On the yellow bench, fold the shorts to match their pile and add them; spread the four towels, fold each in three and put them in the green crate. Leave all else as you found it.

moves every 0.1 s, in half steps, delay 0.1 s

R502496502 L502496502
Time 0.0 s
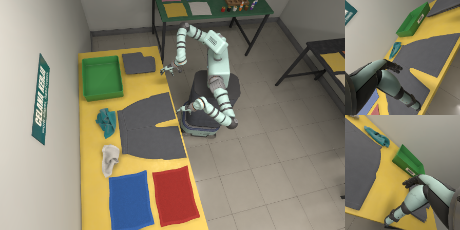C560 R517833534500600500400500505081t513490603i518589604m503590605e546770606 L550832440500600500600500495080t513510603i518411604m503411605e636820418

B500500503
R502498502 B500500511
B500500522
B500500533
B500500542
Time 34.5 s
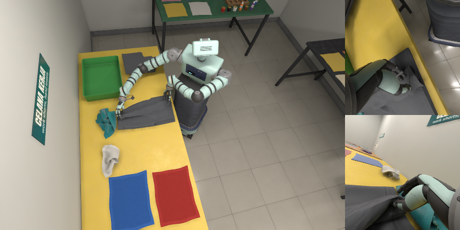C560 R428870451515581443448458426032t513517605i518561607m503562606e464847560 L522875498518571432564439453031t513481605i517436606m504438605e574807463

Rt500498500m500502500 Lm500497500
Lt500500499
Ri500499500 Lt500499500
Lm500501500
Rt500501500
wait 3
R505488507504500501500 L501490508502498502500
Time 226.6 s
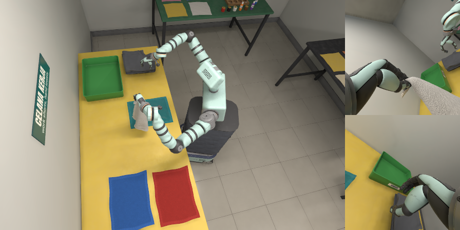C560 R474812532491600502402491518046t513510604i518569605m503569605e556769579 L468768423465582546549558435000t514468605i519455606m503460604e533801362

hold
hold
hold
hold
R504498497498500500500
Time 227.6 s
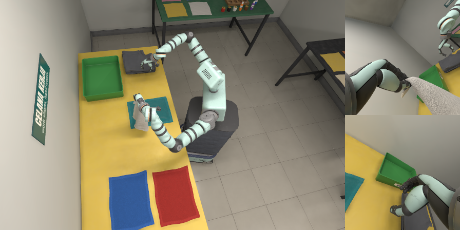C560 R475814526497599487402499522046t513510604i518569605m503569605e555770578 L468768424467582548547558433000t514468605i519455606m503460604e532801364

R518510436448514480500e485514496
R518506428441518475500e483516495
R519498422432522471500e481520495
R519488418425526464500e481524497
R516474416420530457500e479526495
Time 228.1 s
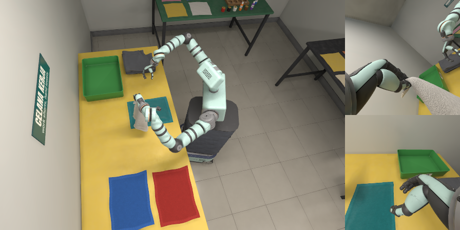C560 R480815505511576436412537529046t513510604i518569605m503569605e552773578 L468768423467582548547558433000t514468605i519455606m503460604e532801363

R511462419416536447500e479528495
R504450426411540440500e479530495
R491440437407544432500e479536497
R480432451406546423500e477540496
R466430469406548412500e479536495
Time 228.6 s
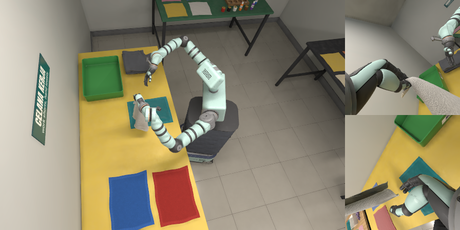C560 R479801483499498400458591499046t513510604i518569605m503569605e547780577 L468768423467582548547558433000t514468605i519455606m503460604e532801364

R454438490405546405500e479542495
R441450508404546399500e479546495
R431468524404544390500e481546495
R427490537406540386500e483546495
R430512544405538384500e485548496
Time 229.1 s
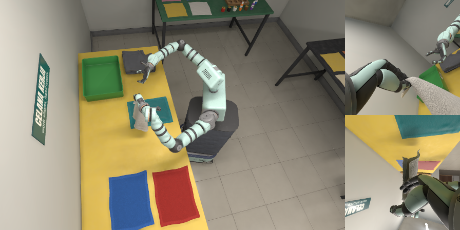C560 R461787485430458442527559424046t513510604i518569605m503569605e542790576 L468768423467582548547558433000t514468605i519455606m503460604e532801363

R437534547405534380500e487550496
R447554545407530380500e489548496
R460568539409526383500
R476578528412522387500
R489580518414520389500e493542493
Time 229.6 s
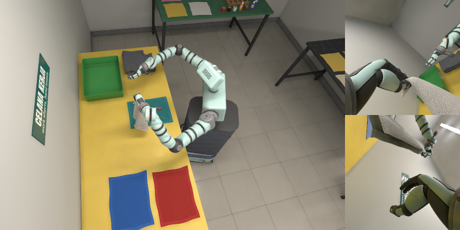C560 R444803497408532477504450413046t513510604i518569605m503569605e539802575 L468768424467582548547558433000t514468605i519455606m503460604e532801363

R504576510419516392500e495544495
R516570499424512397500e497538494
R523560494429512404500e497534494
R529548489434510412500e499532496
R531538489440506419500
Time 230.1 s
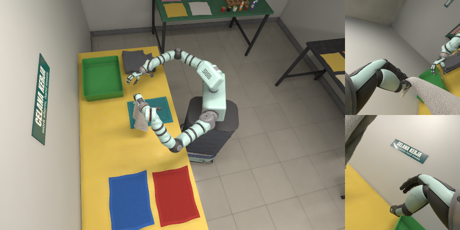C560 R448825497463574444430438465046t513510604i518569605m503569605e539812575 L468768424467582548547558433000t514468605i519455606m503460604e532801363

R531526489445504428500
R529516489453502437500
R527510489460502446500
R523504490466500455500
R517500495472500464500
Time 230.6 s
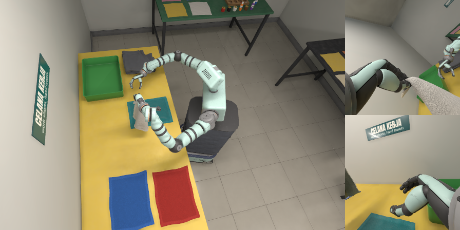C560 R457831493502551414402483488046t513510604i518569605m503569605e540818575 L468768424467582548547558433000t514468605i519455606m503460604e532801363

R514498498479500473500
R510498498487500482500
R506496499
hold
R504496501500500500500
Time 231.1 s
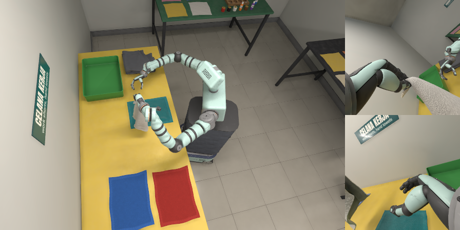C560 R459831492510538408401500489046t513510604i518569605m503569605e540821575 L468768424467582548547558433000t514468605i519455606m503460604e532801363

hold
hold
R505498493498498500500t500502500i500499500m500499500 L506496501498504500500
R507498483496496499500t501512499i500493499m500496499 L510496500498508500500
R510498474494494499500t500503500i500498500m500498500 L514496498498510500500
R513498467492492499500t500511499i500493499m500496499 L518494499500514500500
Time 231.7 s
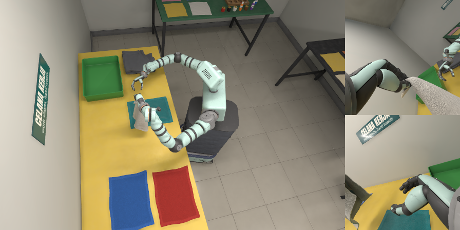C560 R460831489513535407401501487038t513515604i518565605m503567605e540822574 L469768423469582548544557431000t515468605i519455606m503460604e532801364

R513500467492492499500t499496500i500501500m500499500 L520494499500516500500
R513500467492492499500 L520496499498516498500
R514500465490494500500t500494501i500503501m500501501 L520496501498516498500
R514500465489494498500 L518494501498514500500t505457471
R514500465491492497500 L518494499498514500500
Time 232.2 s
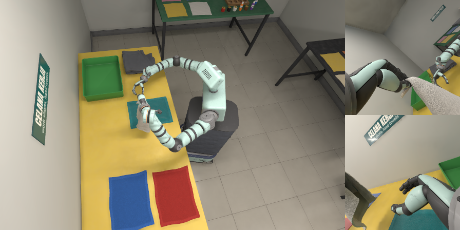C560 R463831479520527406402500479040t512513604i518565605m503566605e538827569 L474767423477583551534556425000t515468605i519455606m503460604e531801364

R513500467492492499500 L520496499498516498500
R513500467492492499500 L520496501498516498500
R513500467491492497500 L518494501498514500500
R512498474492494499500 L514494502498512500500
R509498482494496499500 L512496502498510498500
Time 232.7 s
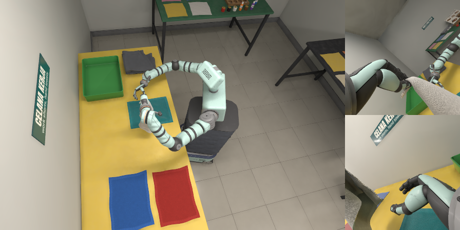C560 R466832470528519406404500472040t513513605i518566606m503566606e536833562 L479767423484584552523555420000t515468605i519455606m503461604e531800365

R507498491
hold
hold
hold
hold
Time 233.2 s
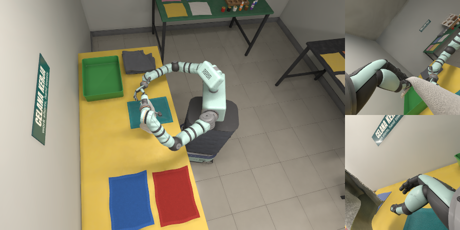C560 R467832468529517406404500471040t513513605i518566606m503566606e535835560 L479767423486584552521554418000t515468605i519455606m503461604e530799366

hold
hold
hold
hold
hold
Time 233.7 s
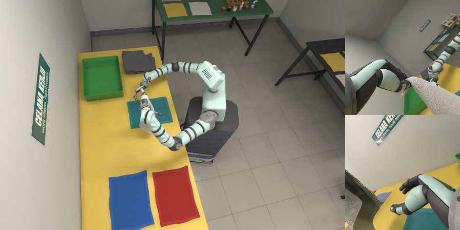C560 R467832468529517406404500471040t513513605i518566606m503566606e535835560 L479767423486584552521554418000t515468605i519455606m503461604e530799366

hold
hold
hold
hold
hold
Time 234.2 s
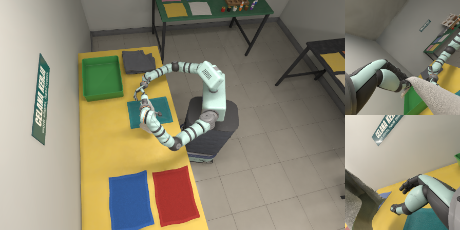C560 R467832468529517406404500471040t513513605i518566606m503566606e535835560 L479767423486584552521554418000t515468605i519455606m503461604e530799366

hold
hold
hold
hold
L505496503
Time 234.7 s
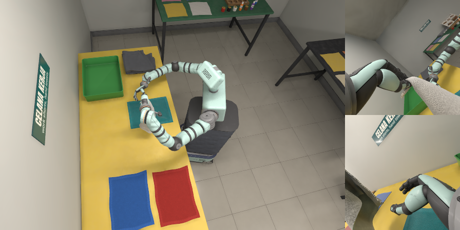C560 R467832468529517406404500471040t513513605i518566606m503566606e535835560 L479767423486584552521554418000t515468605i519455606m503461604e530799366

hold
hold
hold
hold
hold
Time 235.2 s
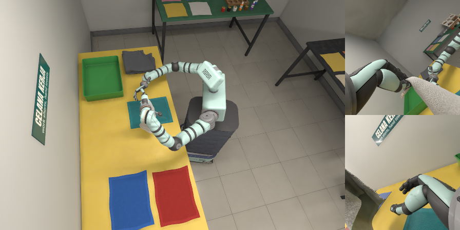C560 R467832468529517406404500471040t513513605i518566606m503566606e535835560 L480767423486584552521554418000t515468605i519455606m503461604e530799365

hold
hold
hold
hold
hold
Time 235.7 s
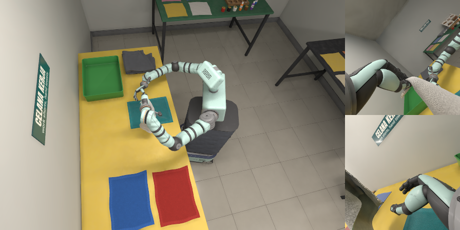C560 R467832468529517406404500471040t513513605i518566606m503566606e535835560 L480767423486584552521554418000t515468605i519455606m503461604e530799365

hold
hold
hold
hold
hold
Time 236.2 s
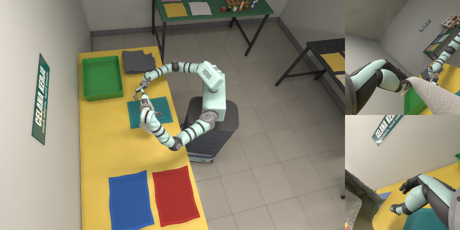C560 R467832468529517406404500471040t513513605i518566606m503566606e535835560 L480767423486584552521554418000t515468605i519455606m503461604e530799365

hold
hold
hold
hold
hold
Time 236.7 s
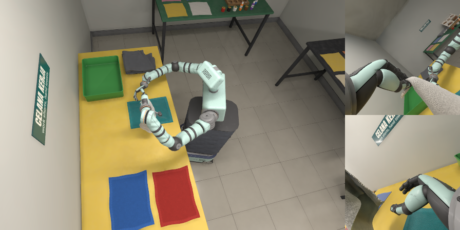C560 R467832468529517406404500471040t513513605i518566606m503566606e535835560 L480767423486584552521554418000t515468605i519455606m503461604e530799365

hold
hold
hold
hold
hold
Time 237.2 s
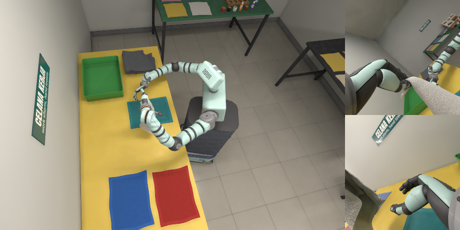C560 R467832468529517406404500471040t513513605i518566606m503566606e535835560 L480767423486584552521554418000t515468605i519455606m503461604e530799365

hold
hold
R503496491
R503498479
R503500469500498502500
R502500461500496502500
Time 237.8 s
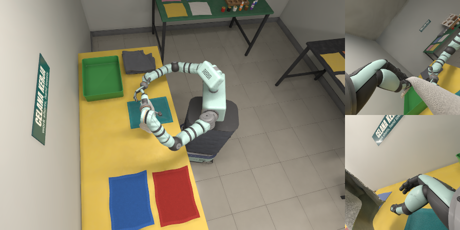C560 R467832466529517406404500471040t513513605i518566606m503566606e535835558 L480767423486584552521554418000t515468605i519455606m503461604e530799365

R503498455500496500500
R505498455500496500500
R507500456
R507500458500498500500
R507500458500496500500
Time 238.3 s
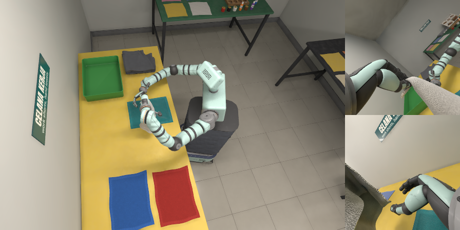C560 R467833453532518407406500467040t513513605i518566606m503566606e532835549 L480767423486584552521554418000t515468605i519455606m503461604e530799366

R509502458500496500500e489498461
R511500458500496500500e492496463
R513500457e494500465
R515502459500498500500e497502468
R518502462e497502470
